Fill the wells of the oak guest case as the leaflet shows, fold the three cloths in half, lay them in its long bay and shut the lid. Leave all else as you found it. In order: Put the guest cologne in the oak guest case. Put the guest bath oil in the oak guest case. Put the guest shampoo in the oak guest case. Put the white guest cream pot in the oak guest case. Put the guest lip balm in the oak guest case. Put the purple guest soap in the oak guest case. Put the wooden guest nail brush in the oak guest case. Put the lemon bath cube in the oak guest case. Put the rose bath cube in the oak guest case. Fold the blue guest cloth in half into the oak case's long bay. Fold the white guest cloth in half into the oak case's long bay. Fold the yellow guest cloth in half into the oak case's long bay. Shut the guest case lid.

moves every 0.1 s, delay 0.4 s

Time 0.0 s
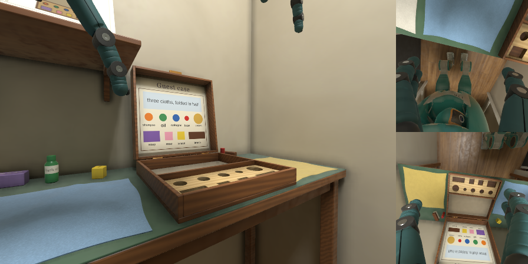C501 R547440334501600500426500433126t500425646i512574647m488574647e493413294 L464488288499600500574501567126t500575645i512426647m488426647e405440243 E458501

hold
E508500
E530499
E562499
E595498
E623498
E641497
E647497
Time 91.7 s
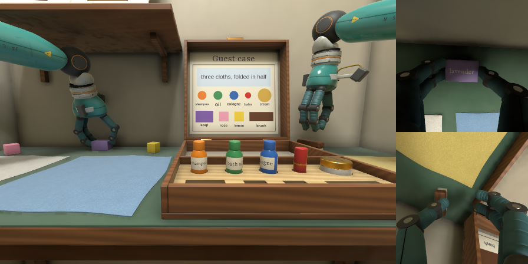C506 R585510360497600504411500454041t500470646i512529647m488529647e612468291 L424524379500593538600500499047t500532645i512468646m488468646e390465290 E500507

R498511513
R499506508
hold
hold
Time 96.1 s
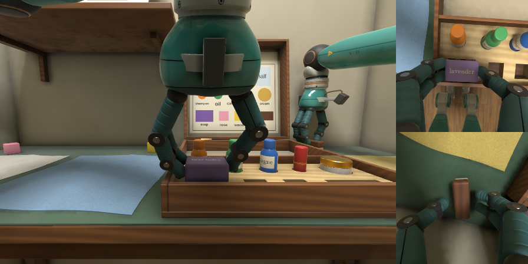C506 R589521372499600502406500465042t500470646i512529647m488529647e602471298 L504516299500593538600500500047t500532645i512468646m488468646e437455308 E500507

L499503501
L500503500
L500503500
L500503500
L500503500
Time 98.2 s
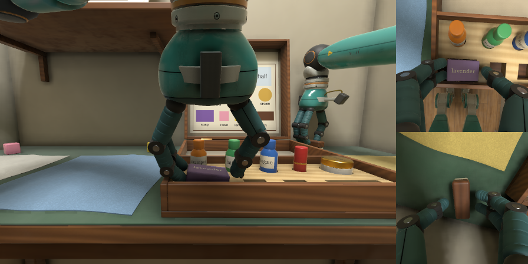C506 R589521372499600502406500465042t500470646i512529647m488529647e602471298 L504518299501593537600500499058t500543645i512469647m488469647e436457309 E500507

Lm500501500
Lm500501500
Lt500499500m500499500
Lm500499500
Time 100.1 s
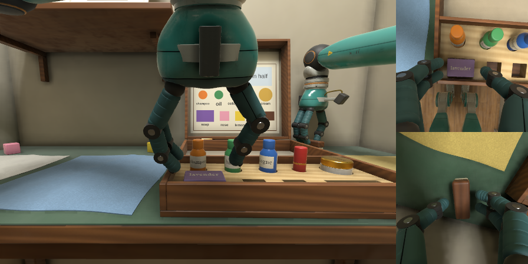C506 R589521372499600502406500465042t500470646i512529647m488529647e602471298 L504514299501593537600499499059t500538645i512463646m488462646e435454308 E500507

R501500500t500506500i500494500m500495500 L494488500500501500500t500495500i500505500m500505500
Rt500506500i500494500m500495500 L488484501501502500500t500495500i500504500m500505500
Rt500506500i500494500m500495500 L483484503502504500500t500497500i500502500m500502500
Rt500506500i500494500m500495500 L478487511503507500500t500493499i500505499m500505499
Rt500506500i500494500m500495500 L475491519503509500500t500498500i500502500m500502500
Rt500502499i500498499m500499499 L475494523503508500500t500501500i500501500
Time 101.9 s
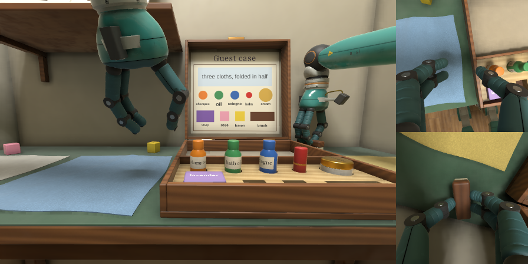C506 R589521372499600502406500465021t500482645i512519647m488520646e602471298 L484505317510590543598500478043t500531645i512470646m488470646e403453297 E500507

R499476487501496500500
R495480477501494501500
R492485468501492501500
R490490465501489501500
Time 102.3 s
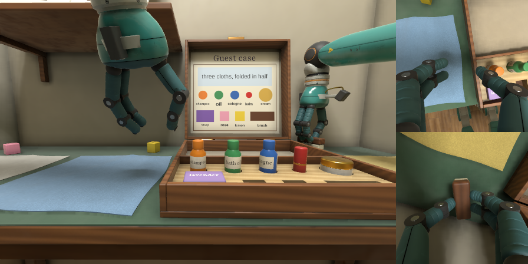C506 R589518372499600502406500465021t500482645i512519647m488520646e602470298 L484505317510590543598500479043t500531645i512470646m488470646e403453297 E500507

R489493467500487501500
R488495470499487500500
R487496474499487500500
R487497478499488500500
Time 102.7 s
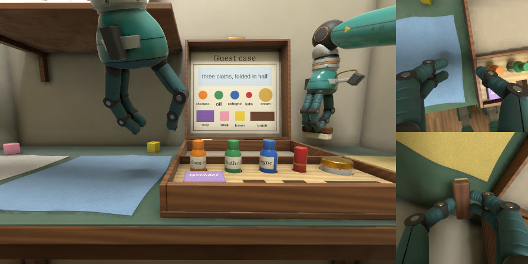C506 R587509363499600504410500457021t500482645i512519647m488520646e611467292 L484505317510590543598500479043t500531645i512470646m488470646e403453297 E500507

R489498481499490500500
R491499485499492500500
R493499489499494500500
R495500494499496500500
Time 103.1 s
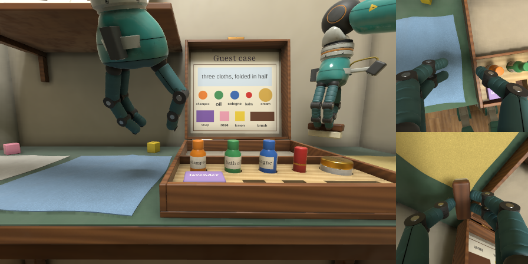C506 R582506350498600504420501440021t500482645i512519647m488520646e619466284 L484505317510590543598500479043t500531645i512470646m488470646e403453297 E500507

hold
hold
hold
B500502500
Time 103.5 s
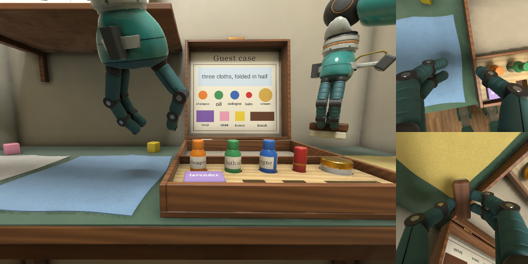C506 R578506343498600503428500431021t500482645i512519647m488520646e621466282 L484505317510590543598500479043t500531645i512470646m488470646e403453297 E500507

B500509500
B500517500
B500524500
B500527500
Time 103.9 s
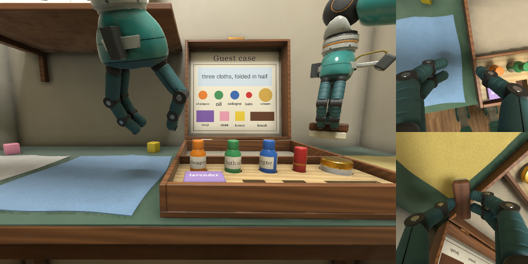C506 R577506343497600503429500429021t500482645i512519647m488520646e621466282 L484505317510590543598500479043t500531645i512470646m488470646e403453297 E500507

B500524500
B500517500
R502500500 B500508500
hold
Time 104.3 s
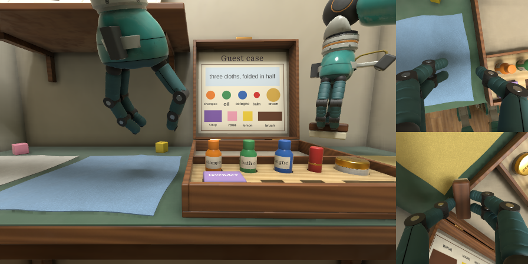C506 R577506343497600503429500430021t500482645i512519647m488520646e622466282 L484505317509590543598500479043t500531645i512470646m488470646e405453297 E500507

hold
hold
hold
hold
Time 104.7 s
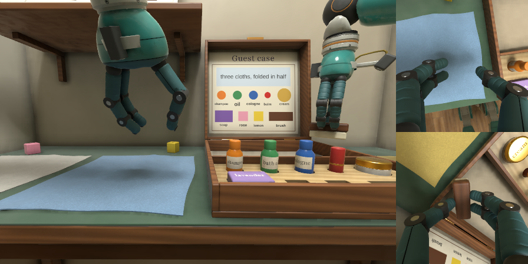C506 R577505343498600503429500430021t500482645i512519647m488520646e621466282 L484505317510590543598500478043t500531645i512470646m488470646e404453297 E500507

hold
R499500496500497500500 L497503506500501500500
R497499491500494500500 L494507512
R496499486500491500500 L491511517501502500500
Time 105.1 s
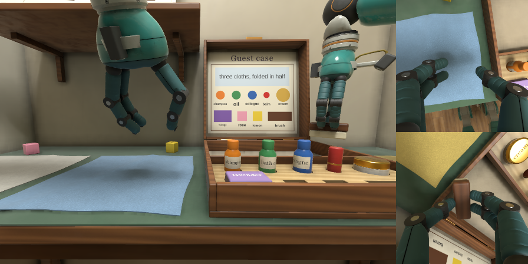C506 R577505343497600503429500430021t500482645i512519647m488520646e621466282 L484505317510590543598500479043t500531645i512470646m488470646e403453297 E500507

R495499483499489499500 L490512521501503500500
R495499479499487499500 L490513525501503500500
R494499476499485500500 L490513529502503499500
R494499474500485500500 L492513532502504499500
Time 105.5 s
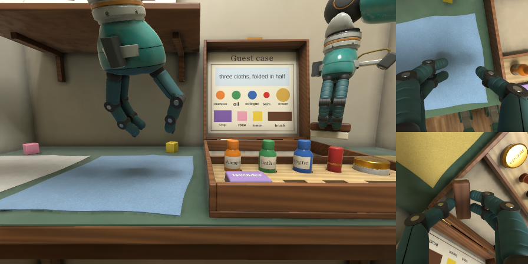C506 R576505340497600503434500425021t500482645i512519647m488520646e621466281 L482507320510590543597500477043t500531645i512470646m488470646e402454297 E500507

R494500473499485500500 L494513533501504500500
R494500472499485500500 L496511534500504500500e502506502
R494500471499485500500 L499509534500504500500e505504504
R494501469499485500500 L501507534499505500500e510504507
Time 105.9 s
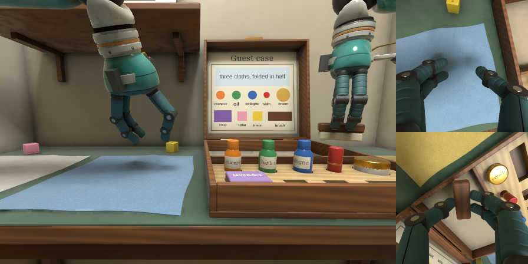C506 R574505329498600502453500412021t500482645i512519647m488520646e625464276 L478513333513589544596500472043t500531645i512470646m488470646e396460294 E500507

R494502467500485500500 L502507534498505501500
R495505468500486500500 L503506533497504501500
R496507470499487500500 L504505529496504501500
R497509475499489500500 L506505526495502502500
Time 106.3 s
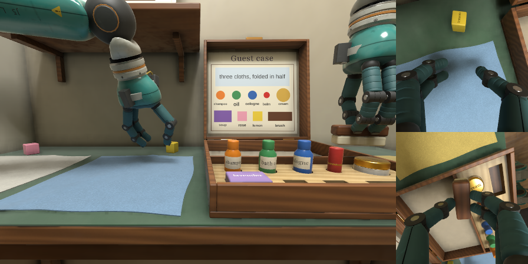C506 R571505318498600501471500404021t500482645i512519647m488520646e628463272 L477517346515589543594500466043t500531645i512470646m488470646e397462295 E500507

R498510482500492501500 L508504523495501502500
R499512489500495501500 L509503518495500502500
R500513493 L508502513496500502500
R500508497499500500500 L505502507
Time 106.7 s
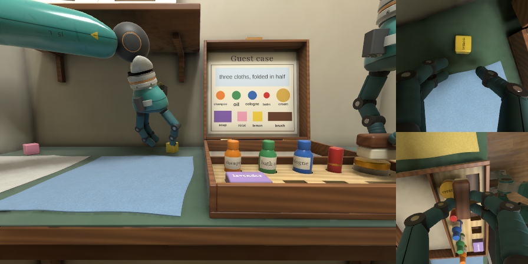C506 R569507304498600500491500400021t500482645i512519647m488520646e632461265 L478520360516592536592500460043t500531645i512470646m488470646e403465299 E500507

R500503499
hold
hold
R500500500500501500500
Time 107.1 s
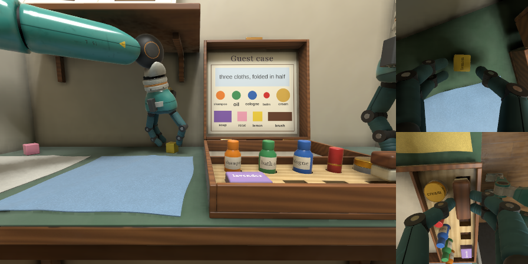C506 R569512300498600500498500400021t500482645i512519647m488520646e633460261 L481522367513595530592500460043t500531645i512470646m488470646e413466304 E500507

R498501499500502500500
R497501499500502500500
hold
R500501500
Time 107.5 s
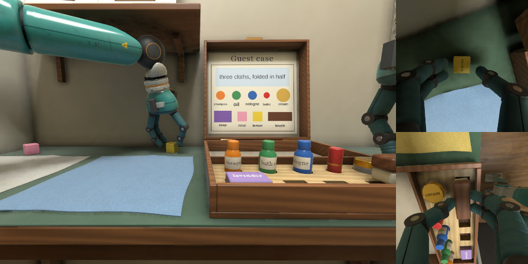C506 R569513300498600500497500400021t500482645i512519647m488520646e634461261 L482522367513594530592500460043t500531645i512470646m488470646e414466304 E500507

R500502500
R500503500
R500503500
R500503500
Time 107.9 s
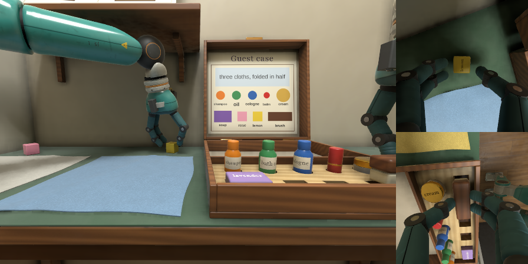C506 R568513299498600500495500400021t500482645i512519647m488520646e633461262 L482522367513594530592500460043t500531645i512470646m488470646e414466304 E500507

R500504500
hold
hold
hold
